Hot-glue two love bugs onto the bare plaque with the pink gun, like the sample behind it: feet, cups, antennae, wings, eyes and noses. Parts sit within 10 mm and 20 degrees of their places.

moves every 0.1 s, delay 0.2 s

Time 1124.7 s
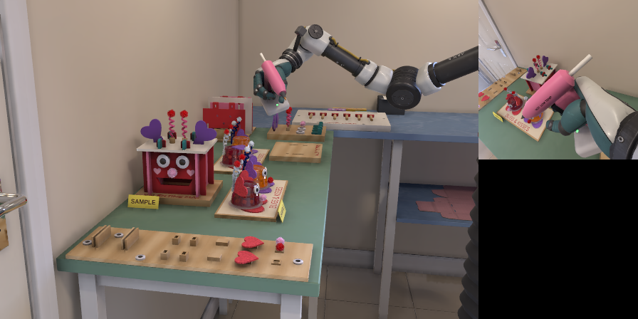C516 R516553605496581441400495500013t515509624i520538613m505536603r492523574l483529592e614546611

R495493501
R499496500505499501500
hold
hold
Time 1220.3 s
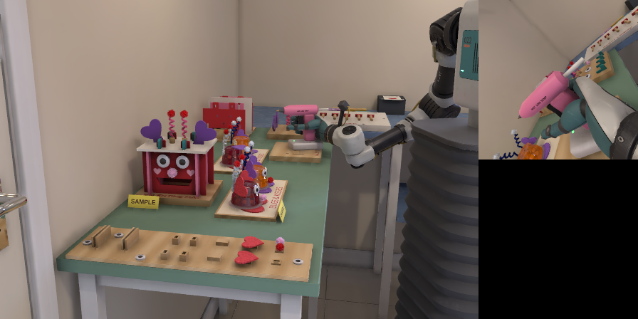C516 R549585666403503525524489596080t516486623i522581626m504581623r487587621l476582610e662565649

R526494492t500513502i500503500r500507501
R508497497t500507500i500502500m500502500l499503499
hold
R498499499
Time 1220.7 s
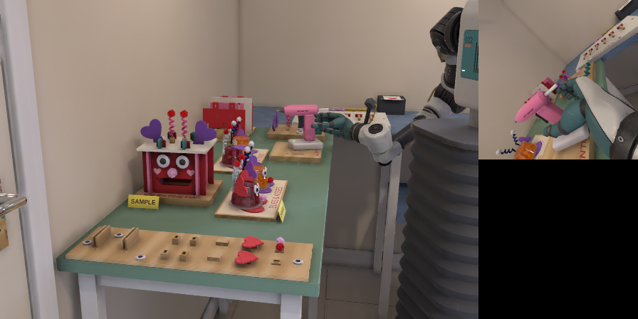C516 R564583662403503525524490596078t515498625i521591625m504591625r488591622l473592608e669558652

hold
Rt500499500i499502500m500496500
Rt500495500i498506500m500479493r500487498l501495502
Rt500490500i496510500m501457472r500462484l504468501
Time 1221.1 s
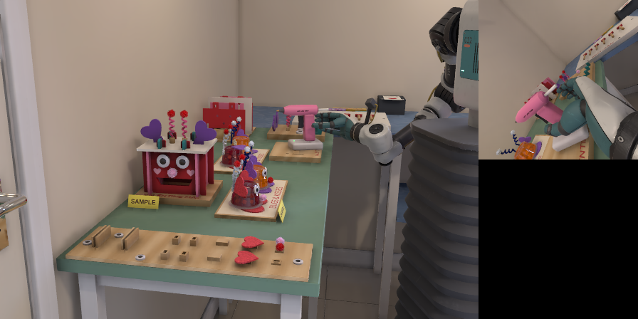C516 R564583662403503525524490596076t515501624i521592625m504592625r488592622l472594608e669558652

Rt500489499i495511499m502459456r502451460l507447482
Rt500492498m502477464r503466449l506455457
Rr502487467l502480456
Rm500498493
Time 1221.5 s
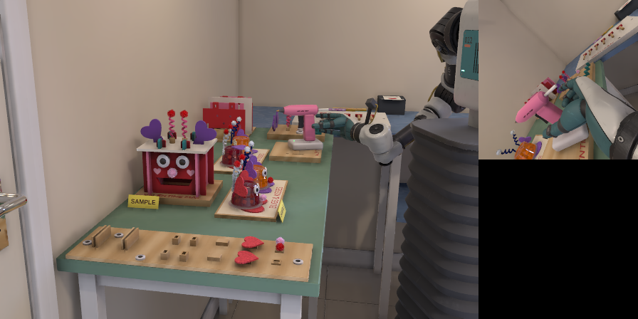C516 R564583662403503525525490596070t515490624i516605624m506546589r489545593l478547599e669558652

Rm500500494r500500498l500501492
Rr500500496l500501495
R502499491492502501500t500517502i500489501
R509499473475507504500t500518502i500488501
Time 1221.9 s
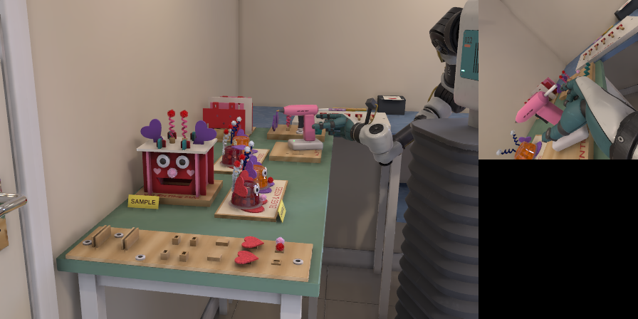C516 R564583662403503525525490596071t515488623i515604624m506544575r490540570l479538563e669558652

R509500456457510507500t500516501i500487500
R499502446445508510500t500512500i500489500
R477505444439504513500t500513500i500487500
R449511443437499516500t500514500i500487500
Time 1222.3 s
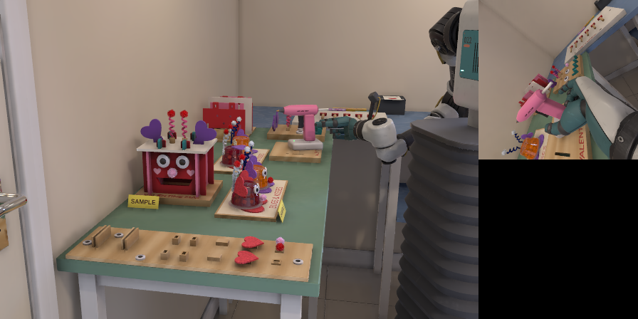C516 R566584655405506531532518593048t515504625i515591625m506544574r490540566l478539560e674567641

R424515443438496517500t500511500i500488500
R409517445442494516500t500509500i500488500
R404517449448495512500t500499500i500497500
R406515456455495509500t501514497i501485497m500500499r500501498l501500499
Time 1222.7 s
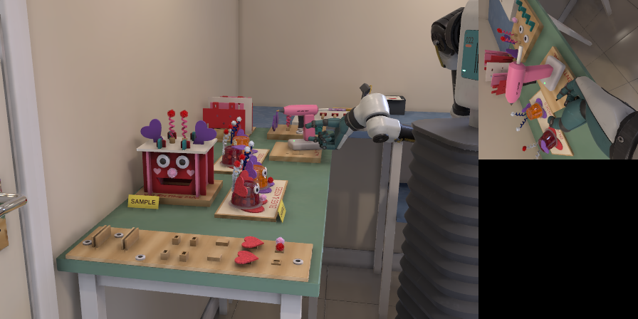C516 R551587633404511525522584549025t515520625i515576625m506544574r490540566l478539560e663586616

R419511468467496505500t500502499i500497499m500500501r500501500l501500500
R440507486481498502500t501517495i502483495m500500499r500500498l500500499
R461503499493499500500t499497501i499503501m500500501r500500501l500500501
R479501505t500506499i500495499m500500499r500500499l500500499
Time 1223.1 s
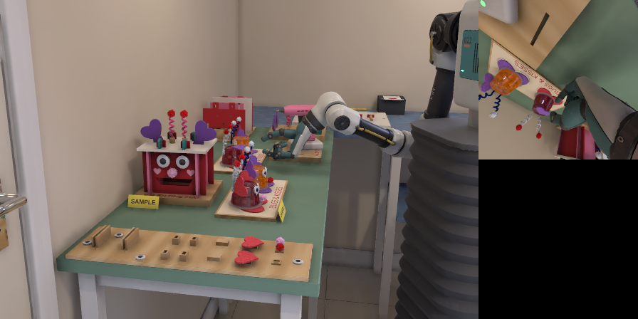C516 R513593614401508512507599489010t515529623i516564624m506544574r490540566l479539559e629591609

R490500504t499493503i498508503m500500501r500500501l500500501
hold
hold
hold
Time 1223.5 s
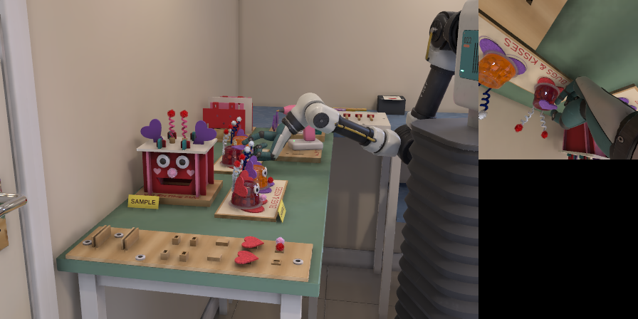C516 R505594615401509511507599486005t515532623i516561624m506544573r490540565l479539559e624589609

Ri500501500
hold
R500499500
R500500500
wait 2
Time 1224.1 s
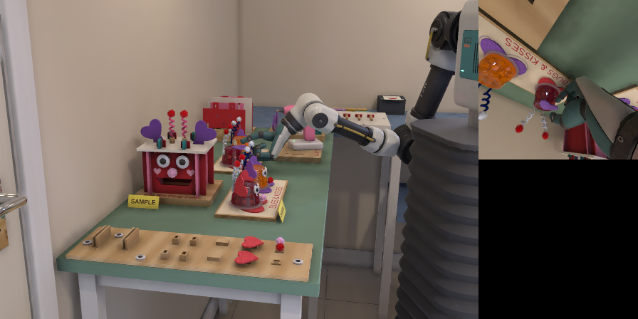C516 R504594615401509511508599487013t514527625i515566626m506544574r490540566l478539560e623589610

hold
R500498499t500507500i500495500
hold
Rt500507500i500494500
Rt501506500i501494500
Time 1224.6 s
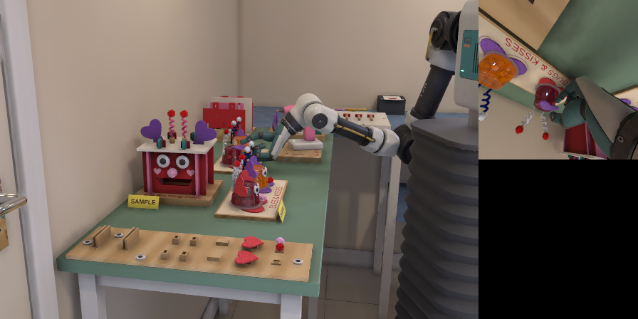C516 R504594615401509511508599487008t514530625i515564626m506544574r490540566l478539560e623589610

Rt501506500i501494500
Rt500506500i501494500
Rt500506500i501494500
Rt500504499i500497499
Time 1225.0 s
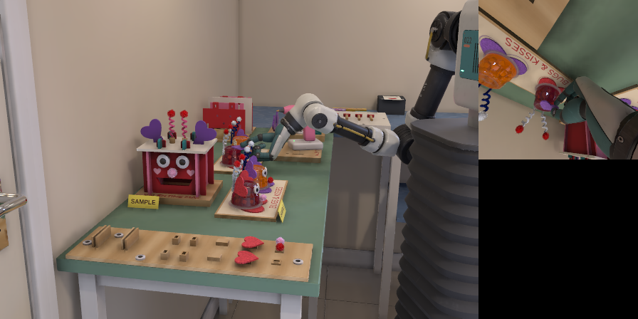C516 R504594615401509511508599487000t515538625i516557626m506544574r490540566l478539560e623589610

R501496499t501508497i501493497m500500499r500500499l501500499
R502493499499501501500t501511495i502489495m500500497r500500497l501500497
R505492502490507503500t502515495i502491496
R507493506479515506500i501493496m500500497r500500497l501500497
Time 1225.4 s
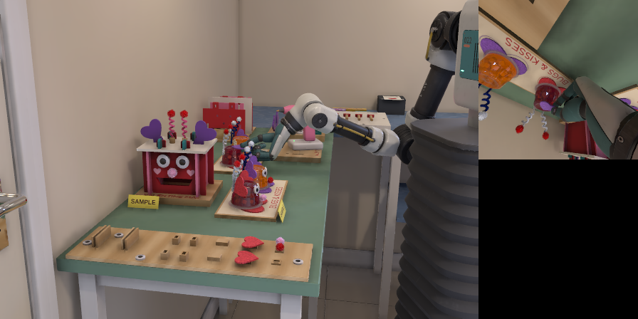C516 R504593615401509512507599486000t515539625i517551625m506544573r490540565l479539559e623589610

R507493511468523508500t502514495m500500497r500500497l500500498
R505491515462527510500t501514495m500500497r500500497l500500498
R503491518457529511500t501511496i502489496m500500497r500500497l500500498
R500492519454530511500
